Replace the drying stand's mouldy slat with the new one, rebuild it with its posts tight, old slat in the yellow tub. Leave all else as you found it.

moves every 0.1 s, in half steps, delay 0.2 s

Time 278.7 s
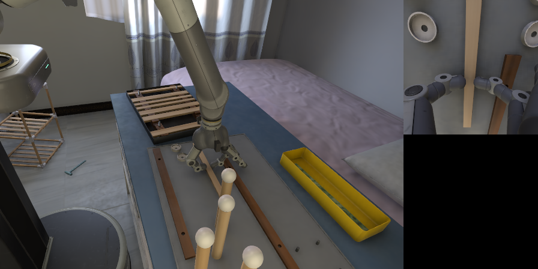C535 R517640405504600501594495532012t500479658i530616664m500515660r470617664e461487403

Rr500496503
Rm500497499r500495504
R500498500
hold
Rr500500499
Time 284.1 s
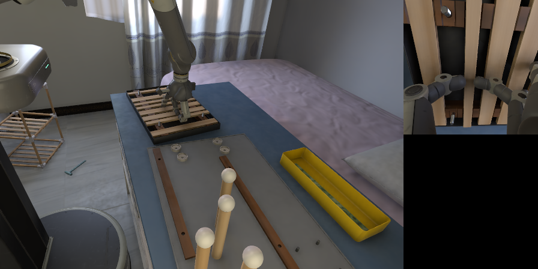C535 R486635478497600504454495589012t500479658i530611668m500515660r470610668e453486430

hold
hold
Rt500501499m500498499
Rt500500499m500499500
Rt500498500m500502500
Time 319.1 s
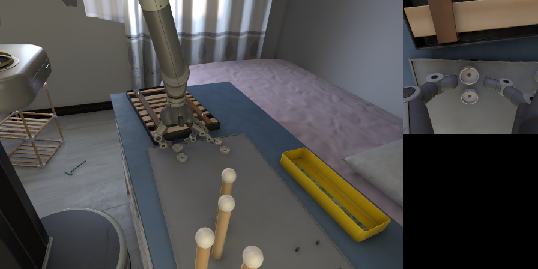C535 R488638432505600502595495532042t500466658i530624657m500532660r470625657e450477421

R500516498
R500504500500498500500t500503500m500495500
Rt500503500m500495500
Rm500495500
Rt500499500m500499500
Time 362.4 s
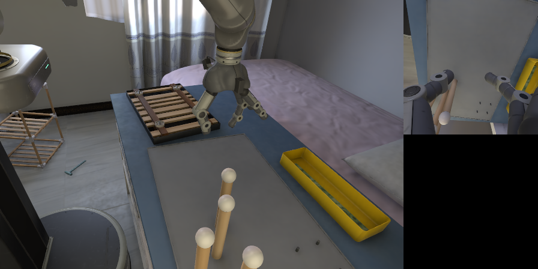C535 R520586389502600501589498546059t500455676i530623658m500537678r470624658e440458396

R508468390t500503500i500503498m500503500r500504497
R508474398500500502500t500503500m500503500
R508482410
R508502432498500502500
R505520454
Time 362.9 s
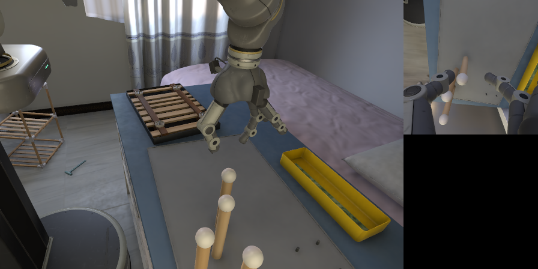C535 R523578360500600501589499546056t500458676i530625657m500538678r470625657e440459385

R503530476
R502528492
R500516500
hold
hold
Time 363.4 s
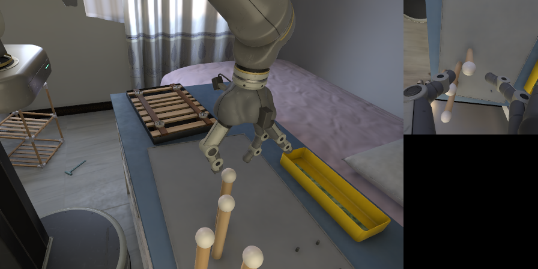C535 R524583351499600500589500546056t500459676i530625657m500538678r470625657e444463379

R498500500
R498502500t500504500m500496500
R498514498t500505500
R496528496t500505500m500496500
R496536496t500505500m500496500
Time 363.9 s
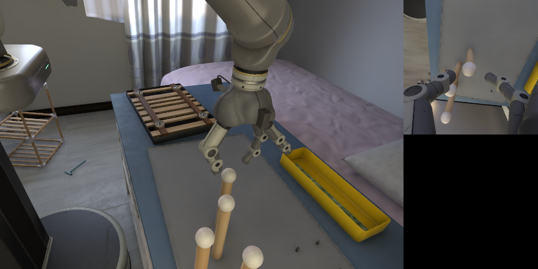C535 R523584351500600500589500546053t500460676i530625657m500537678r470625657e444463379

R496536498t500505500m500496501
R498528500t500505500m500496501
R500516500t500505500m500495500
R500508500t500505500m500494500
Rt500505500m500494500
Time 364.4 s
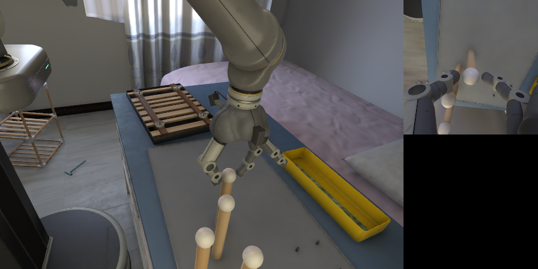C535 R523592350499600500589500546041t500467676i530625657m500531678r470625657e447467378

Rt500505500m500495500
Rt500505500m500494500
Rt500502499i500499501m500495498
Rt500507497i500496503m500487495r500496503
Rt500513496i500493506m500479492r500492506
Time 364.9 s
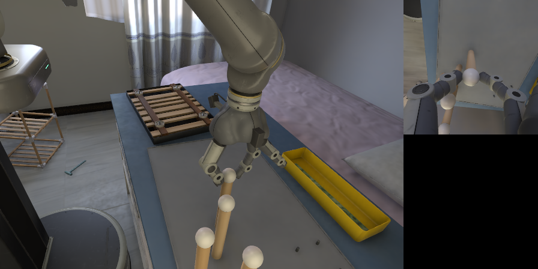C535 R523593350500600500589500546029t500473676i530625657m500525679r470625657e447467378

Rt500514495i500493506m500479492r500493506
Rt500514495i500492506m500479492r500492506
Rt500514495i500492506m500478492r500492506
R500496500i500492506r500492506
R500486502i500492505r500492505
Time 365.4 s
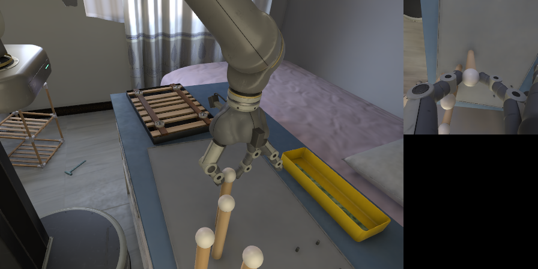C535 R523593350500600500589500546026t500474675i530615665m500523678r470615665e447467378

R500474504i500492505r500492505
R496458516500494500500r500493504
R491448536500484500500i500494503r500493504
R485458566500472500500
R480478592500462500500i500496502r500496502
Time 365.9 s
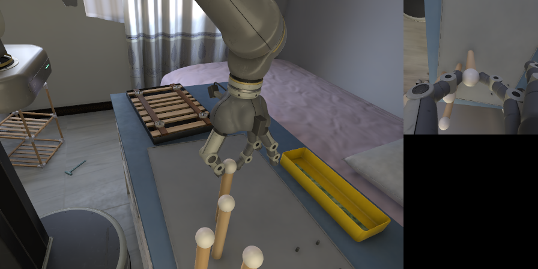C535 R522586352500600500587500549026t500474675i530604672m500523678r470603672e444464379

R478490606500456500500i500495502r500497501
R476492611500452502500
R473490613500452502500i500496502r500497501
R473492615500452500500
R473492615500452500500
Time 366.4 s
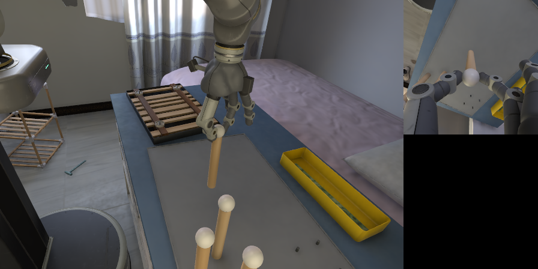C535 R517581376500600500565500576026t500474675i530597675m500523678r470598675e436455387

R475492613500452500500
R475492613502452502500
R473492613502452502500
R473492613500454500500
R475492613500452500500
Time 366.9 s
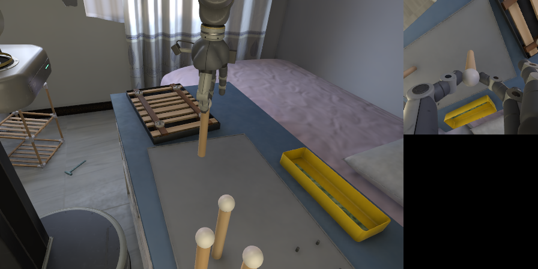C535 R509578411500600500519500598026t500474675i530595676m500523678r470596676e431451396

R475492613502452500500
R476494611502452500500
R474494611500452500500
R473492613500454502500
R475492615502454502500
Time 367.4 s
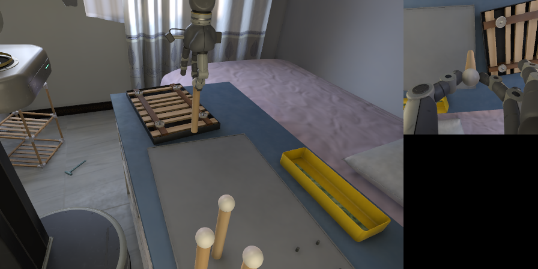C535 R502577442500600500472500596026t500474675i530595676m500523678r470596676e429451405

R475492613502452500500
R473492613500452500500
R473492613500452500500
R475494613502452500500
R475492613502452498500e507526552
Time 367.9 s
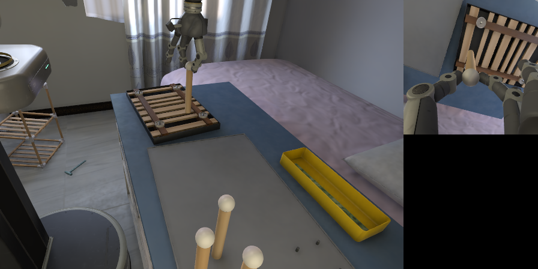C535 R494574474499600499432500574026t500474675i530595676m500523678r470596676e432455415

R476492611502452498500e507530558
R473492615502452500500
R475492613500452500500
R476492611500452500500
R473492613502452500500
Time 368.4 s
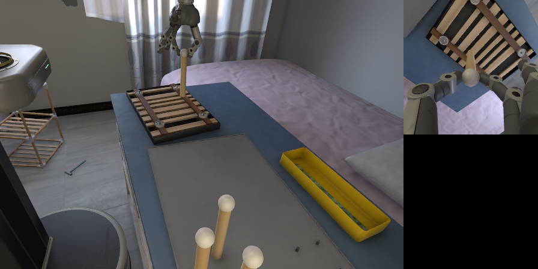C535 R488573503500600500408500540026t500474675i530595676m500523678r470596676e435463430

R473494613502452498500
R476494609502454498500
R478494606502456498500
R482500586502464500500
R487510562500474500500
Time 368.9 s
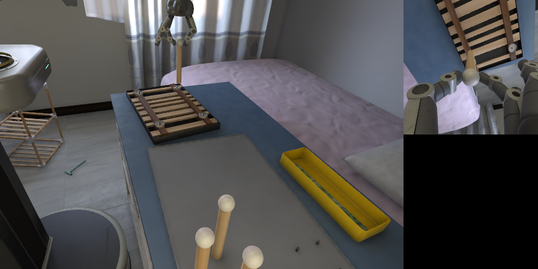C535 R481570537500600500400500490026t500474675i530595676m500523678r470596676e435479449

R493530534500486498500
R498546516502494498500
R502540504
R502526500
R498512498
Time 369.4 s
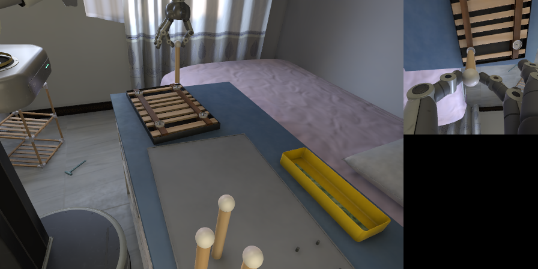C535 R478578549500600500404500473026t500474675i530595676m500523678r470596676e432495462

hold
hold
hold
R500500500
R498502500
R498502498
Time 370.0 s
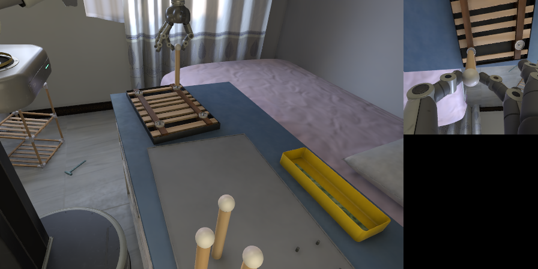C535 R478580549500600500404500473026t500474675i530595676m500523678r470596676e433495462

R498502498
hold
R498502498
R498504498
R500504500
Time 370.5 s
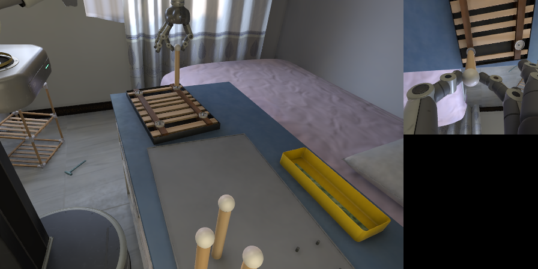C535 R477581548500600500404500473026t500474675i530595676m500523678r470596676e433495461

R500504500
R500506500
hold
hold
hold
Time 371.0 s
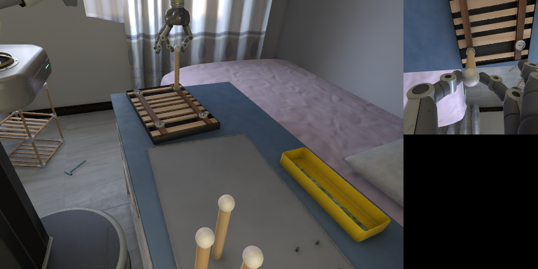C535 R477582548500600500404500473026t500474675i530595676m500523678r470596676e433495461

R500502500500514500500
R502506500500534500500
R502506500500562500500e482498516
R500502498500588500500
R500500498500598500500e480492514
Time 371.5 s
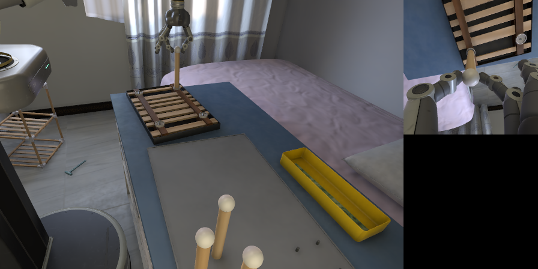C535 R477584549500600500400500491026t500474675i530595676m500523678r470596676e433495462

R502500498500598500500
R500500498500598500500
R500500498500598500500
R500500498500598500500
R500500500500600500500
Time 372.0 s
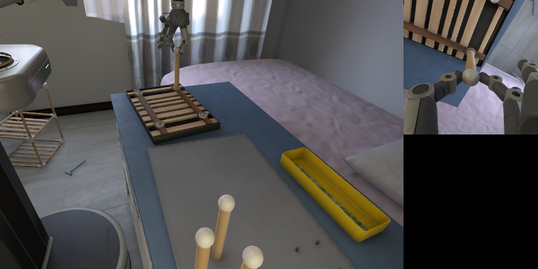C535 R478583549500600500433500575026t500474675i530595676m500523678r470596676e428494465

R500500500500600500500
R498500500500600500500
R500500500500602500500
R500500500500602500500
R498500500500604500500
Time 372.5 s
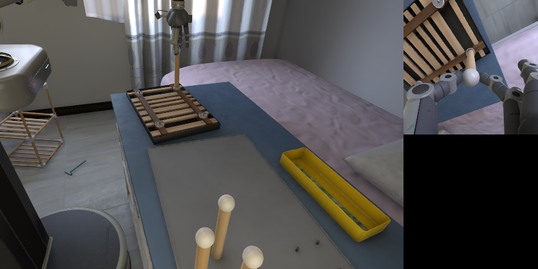C535 R478584548500600500523500597026t500474675i530595676m500523678r470596676e425494467

R500500500500604500500
R500500500500602500500
R500500500500602500500
R500500502500604500500
R500500502500604500500
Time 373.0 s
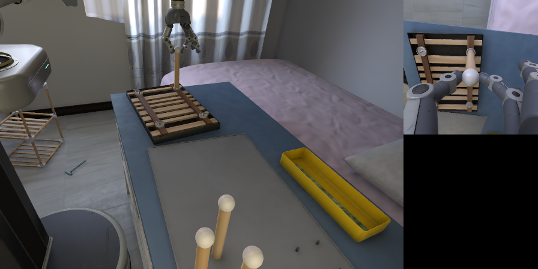C535 R478584548500600500590500543026t500474675i530595676m500523678r470596676e421494470

R500500502500602500500
R500500502500602500500
R502500502500604500500
R502500502500604500500
R502500500500604498500
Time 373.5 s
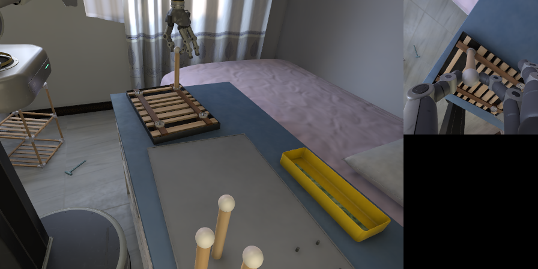C535 R477584548500600500586500448026t500474675i530595676m500523678r470596676e418495472

R502500500500602498500
R502500500500602500500
R502500500500604500500
R502500500500604500500
R502500500500586500500
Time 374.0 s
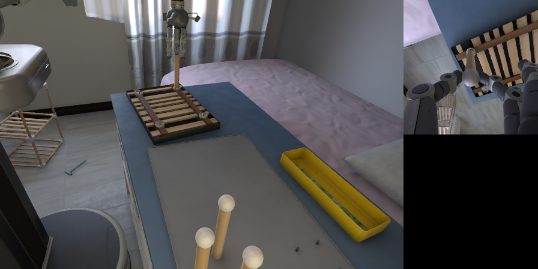C535 R477584548500600500503500400026t500474675i530595676m500523678r470596676e414496475

R502500500500546500500
hold
hold
Rt500511496i500499500m500481493r500499500
Rt500505499m500492498
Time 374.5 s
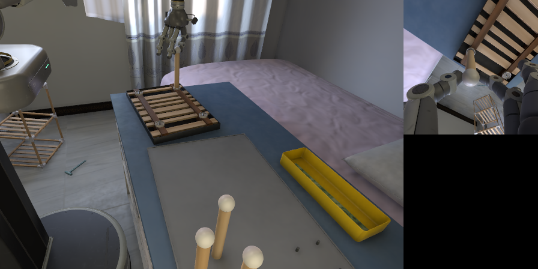C535 R477584549499600500445500416026t500474675i530595676m500523678r470596676e412498476

Rt500499500i500501500m500501500r500501500
R502502498500492498500t500498500i500501500m500502500r500501500
R502502498500456500500t500497500m500502500
R500500500500418500500t500496500m500503500
R500498500500400500500t500495500i500512493m500505500r500512494
R498500500500396500500t500497500i500517490r500518489
R500500500500396500500t500498500i500516490r500521486
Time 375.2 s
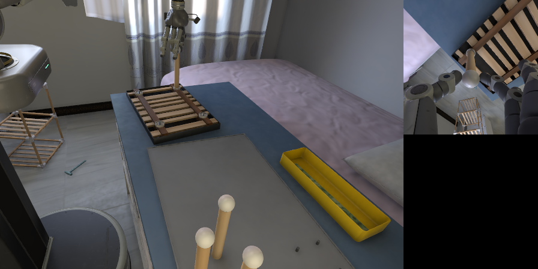C535 R478584548500600500476500403033t500471675i530596676m500527678r470596676e413497476

R500500500500398502500i500516489r500516489
R500498500500398502500i500513491r500510492
R500500498500396500500i500510492r500506495
R500500498500396500500
R500500500500398500500i500503497r500503497
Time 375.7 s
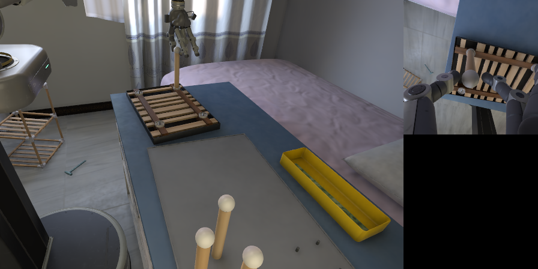C535 R478584549500600500568500427040t500467676i530620661m500531678r470622659e417496473

R500498500500398502500r500505496
R500498498500398502500
R498500500502398500500i500504496
R500500500500398500500
R500498500500398500500i500504496
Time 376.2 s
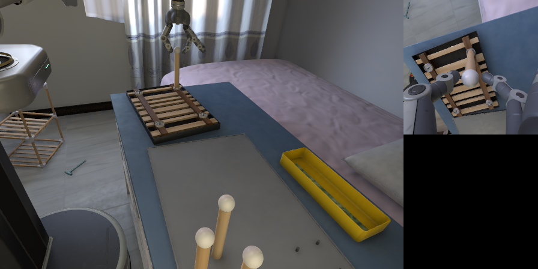C535 R478584548500600500598500517041t500467676i530622660m500531678r470622660e421495470

R500500500500396500500
R500500498500396500500
R500500498500398500500
R500500500500398500500
R500500500500400500500
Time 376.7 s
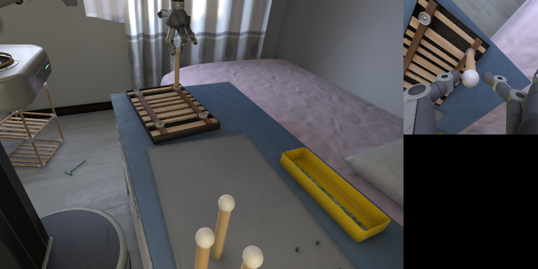C535 R477584548500600500539500592041t500467676i530622660m500531678r470623658e424494468

R500500500500402500500
R500500500500402500500
R500500500498402500500
R500498500498402500500
R500498500500402500500
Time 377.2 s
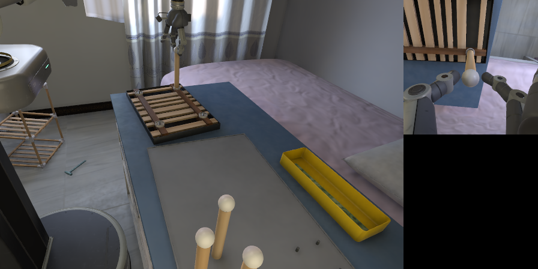C535 R478584549500600500447500584041t500467676i530622660m500531678r470623658e428494465

R500500498500402500500
R500500498500402500500e524508487
R498500500500418500500e530512485
R502500500500458500500
R500500500500488500500
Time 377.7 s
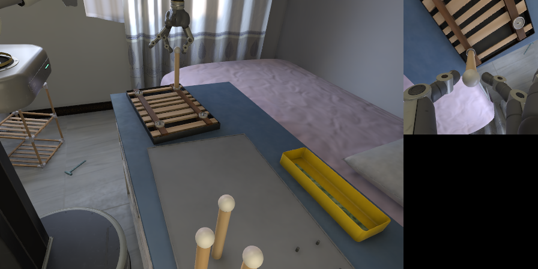C535 R477584548500600500401500515041t500467676i530622660m500531678r470623658e432495463

hold
hold
R500496498t500504501i500503497m500495500
R498494498
R498496500500502502500t500505500m500495500
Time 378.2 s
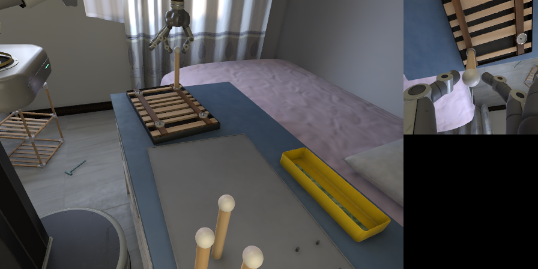C535 R477584549500600500401500486041t500467676i530622660m500531678r470623658e434496462

Rt500506500m500494500
Rt500506500m500495500
R498500500500508500500t500502499m500496499r500501499
R498500498500544500500t500506497i500501499m500490496r500499501e484490510
R500502500500582500500t500510496i500497502m500483494r500495504e466486521
